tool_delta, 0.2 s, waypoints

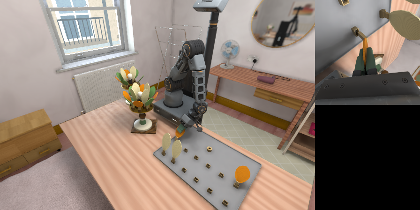R 135 667 738, -61 76 -23, -57 -62 -54, 2. Base. Camera 1573, -1 54 84, 100 1 0

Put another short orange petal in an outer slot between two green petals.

R488517478503497503501 B500500500
